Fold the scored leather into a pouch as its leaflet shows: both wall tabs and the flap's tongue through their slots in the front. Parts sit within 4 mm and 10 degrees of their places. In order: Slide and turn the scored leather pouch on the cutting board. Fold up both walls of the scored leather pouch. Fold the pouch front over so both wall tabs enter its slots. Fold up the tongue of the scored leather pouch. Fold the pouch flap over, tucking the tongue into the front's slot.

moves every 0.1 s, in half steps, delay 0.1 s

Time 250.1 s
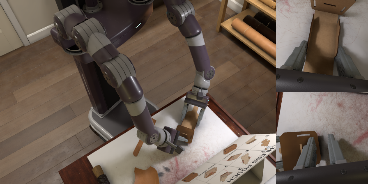C554 R530770373563575520465550421028e471668387 L537775399470571436409500542061e528679469

R511494528518500491500
R511494528513500494500
R511494528
R510494524498500500500
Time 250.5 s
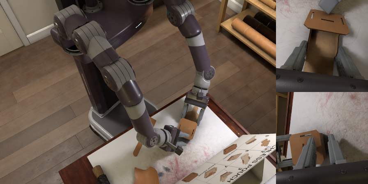C554 R532769378567569528468561428028e472669388 L537775399470571436409500542061e528679469

R508492522491500503500
R507492519489500504500
R506492515491500505500
R502496511
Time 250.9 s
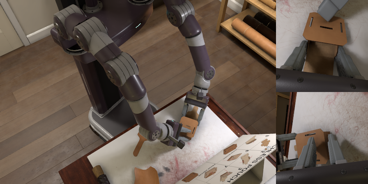C554 R534768382566572524466556424028e475665391 L537775399470571436409500542061e528679469

R501498504498500502500
hold
hold
R498498502496498501500 L498498502498500500496
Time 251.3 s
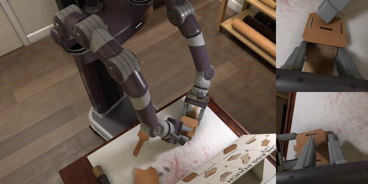C554 R534768383565573522465554423028e475664392 L537775399470571436409500542061e528679469

R498498500491498503500 L498498502498500500509
R498500498487500506500
R500502500483500507500
R500504502480500509500
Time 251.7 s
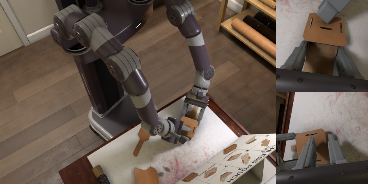C554 R534768382562576517464547420028e477662394 L537775399471571435409500542062e528679470

R499504504483500507500
R500502502489500504500
hold
hold
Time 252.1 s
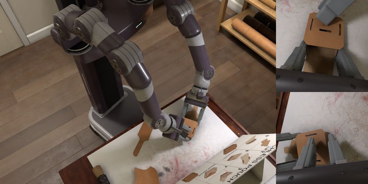C554 R534769382559580509463537415028e478660396 L537775399471570435409500541062e528679470

L500498500500502500523
L500496500
L499496504
L503494509
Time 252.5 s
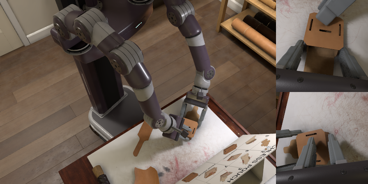C554 R534769382559580510463538415028e478660396 L537775399470570436409500542085e529679470

R499502504496500501500 L507488519
R499504504493500503500 L513482531500500500465
R499504504495500503500 L522480548498500502500
R498504502500500502494 L528482562493500503460
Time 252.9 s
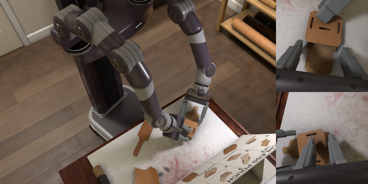C554 R534769383558581507462535414028e479660397 L539772404470570435409500542051e531675473

R496506499509500497500 L533486570489500504460
R495508495515502494500 L531496570489500506476
R495508495511502496500 L523506553489500506500
L517514533491502505500
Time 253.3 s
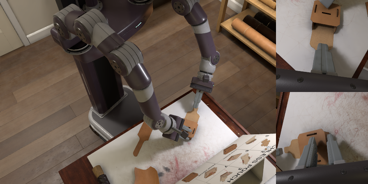C554 R534769382561579513463542417024e477662394 L546771418468564430409500541000e536675483

L507518517
L501518506
L498516500
L498512498
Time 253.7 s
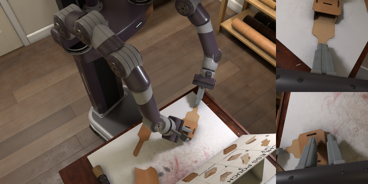C554 R534769382561578513463543417024e477662394 L547775421466562429409500542000e538680484

L498506500
hold
hold
L493502493502498500500
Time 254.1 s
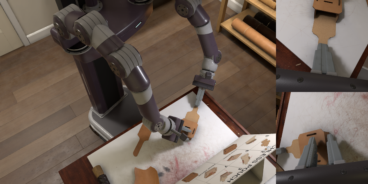C554 R534769382561578513463543417024e477663394 L548775421467561428409500542000e538681484

L488500488
L488500486
L492500488
L495500493
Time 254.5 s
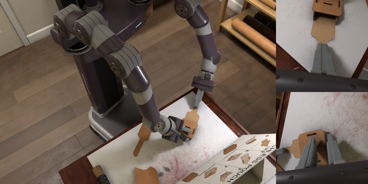C554 R534769382561578513463543417024e477662394 L546775419467562428409500542000e537680482

hold
hold
L496496497
L496494497
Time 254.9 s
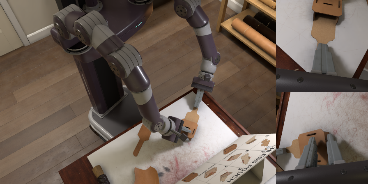C554 R534769382561578513463542417024e477662394 L546775419467562429409500542000e537680482

L494492497
L495492495
L495492493
L494492489
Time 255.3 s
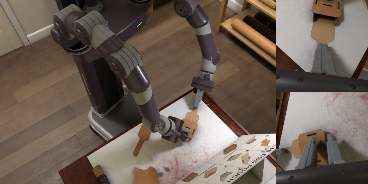C554 R534769382561578513463542417024e477662394 L546774419467562429409500542000e536679482

L492492486
L492496485
L491502484
L491506484
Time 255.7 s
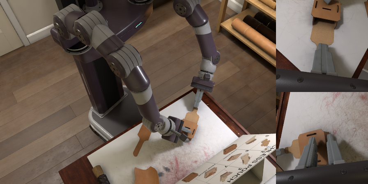C554 R533769381561578513463542417024e477662394 L545772417467562429409500542000e536678481

L492512486
L493516491
L496518499
L499518504
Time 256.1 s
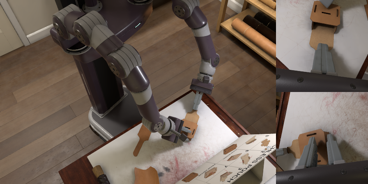C554 R533769381561578513463543417024e477662394 L544774414467561428409500542000e535680480

hold
hold
hold
hold
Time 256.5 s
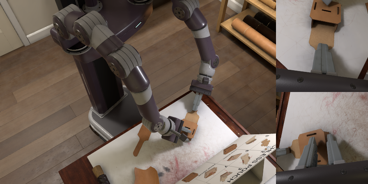C554 R533769381561578513463542417024e477662394 L544774414467561428409500542000e535681480

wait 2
L500506502
L500504502
L502498502
L501490504500498498530
L501482506502498498500
L501480506504500499540e495478505
L501488504504500499540
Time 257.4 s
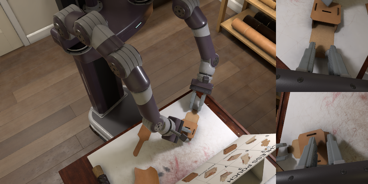C554 R534769381561578513463542417024e477662394 L544772415468562429409500541045e534677481

L500494502504500499514
hold
hold
hold
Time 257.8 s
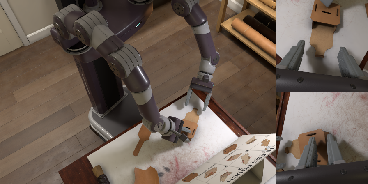C554 R534769381561578513463542417024e477662394 L544771415468564430409499541072e534676480

hold
L498500498
L491502480
L482506464500502500500
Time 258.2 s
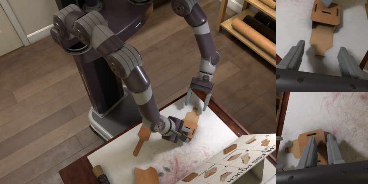C554 R534769381561578513463542417024e477662394 L544771414468564430409499541072e534676479

L480512462
L485516471
L491514482
L495510493
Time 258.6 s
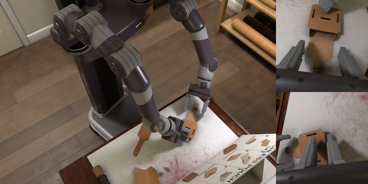C554 R534769381561578513463542417024e477662394 L540774407467564431409499542072e532680475

L498506500
hold
hold
L500500502500500498496
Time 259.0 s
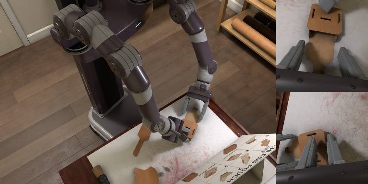C554 R534769381561578513463542417024e477662394 L540775407468564430409499542072e532681475

hold
L500500500500500500496
hold
L500500502500500500496
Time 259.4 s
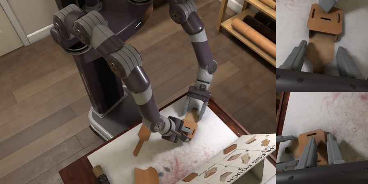C554 R534769381561578513463542417024e477662394 L540775406468564430409500542064e532681475

L498500502
L498500502500500500496
hold
hold
L498494500507500497500
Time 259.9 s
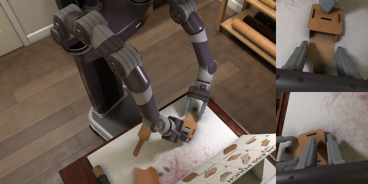C554 R534769381561578513463542417024e477662394 L540775407468564430409500542059e532681475

L496488499513500494496
L497482495518500491500
L495480493522500490500
L494480489524500488505
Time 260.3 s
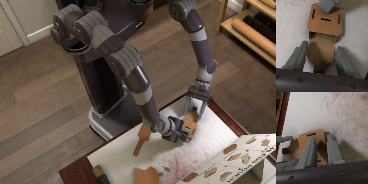C554 R534769382561578513463542417024e477662394 L540773406471573438409500541059e530673472

L492482486524502488500
L492482485522502490500
L492486485520500491500
L496490489511500494500
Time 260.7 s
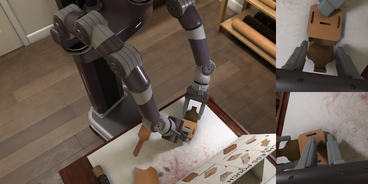C554 R534769382561578513463542417024e477662394 L539770404478585452409500541059e527664465

hold
hold
hold
L498496500500500500513
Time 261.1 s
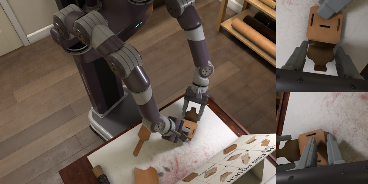C554 R534769381561578513463543417024e477662394 L539769403479587455409500541059e527664464

hold
hold
hold
L506500513
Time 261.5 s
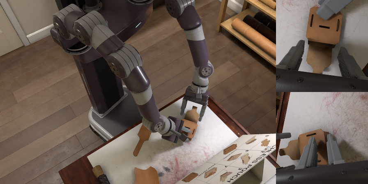C554 R534769381561578513463543417024e477662394 L538769403479587455409499541072e527663463

L516506535502500498500
L525514557505500497462
L531522568507500497500
L529526566509500495500
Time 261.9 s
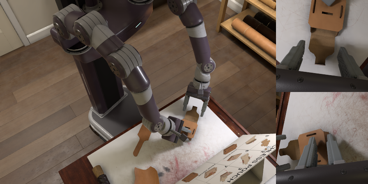C554 R534769381561578513463543417024e477662394 L543772413480588457409500541039e530663468

L525526555509500495500
L516518537507500497500
L507508517504500499500
hold
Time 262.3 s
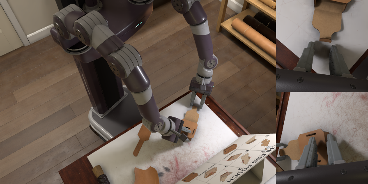C554 R534769381561578513463542417024e477662394 L547776421482590461409500541034e533664470

L498500502
L498500502500500500466
hold
hold
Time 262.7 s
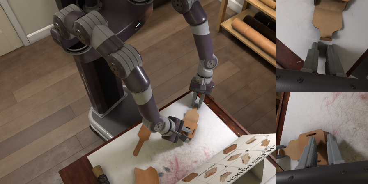C554 R534769381561578513463543417024e477662394 L547776421482590461409500541000e533664470

hold
L497500495
L492498486
L489490482496500501500
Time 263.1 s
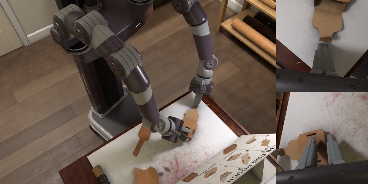C554 R534769381561578513463543417024e477662394 L546776420482591461409500542000e532664469

L491478482487500506500
L491470480480500509500
L490468476476500510500
L485476469474500512500
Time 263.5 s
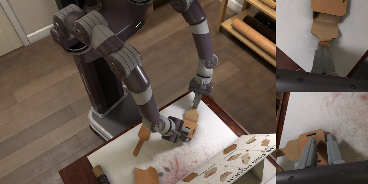C554 R534769381561578513463542417024e477662394 L544771415477584451409500541000e532664472

L482486462476500512500
L479492458478500510500
L476488453480500509500
L476484453485500506500
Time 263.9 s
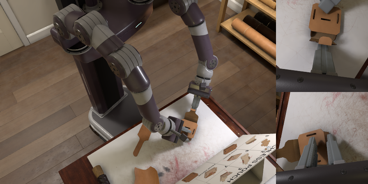C554 R534769381561578513463542417024e477662394 L540768406472573438409500541000e530669472

L477482456
L479484458498500502500
L482490462
L485498471
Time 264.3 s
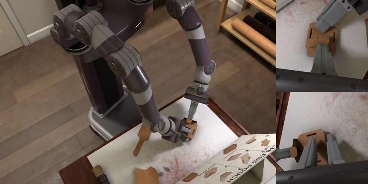C554 R534769381561578513463542417024e477662394 L536766397471571436409500542000e527670468

L489502480
L494502489
hold
hold
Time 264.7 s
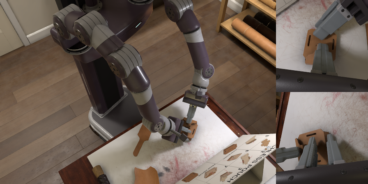C554 R534769381561578513463542417024e477662394 L534766394471571436409500541000e526671466

hold
L501502504
L505504509
L505504509
L501504506
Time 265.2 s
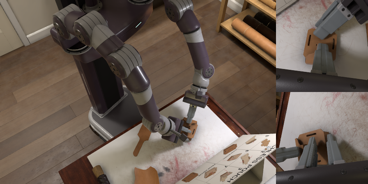C554 R534769381561578513463543417024e477662394 L535767395471571436409500541000e527671467

L500506502
L498506500
L498504500
L498504500
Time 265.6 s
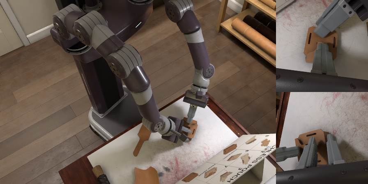C554 R534769381561578513463542417024e477662394 L535767395471571436409500541000e527672467

hold
hold
L499498504
L499492504
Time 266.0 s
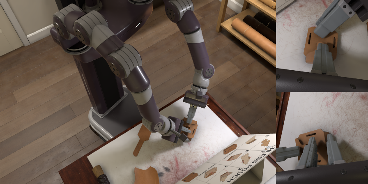C554 R534769381561578513463542417024e477662394 L535767395471571436409500541000e527672467

L498490500
L495492493
L495496491
L495500493
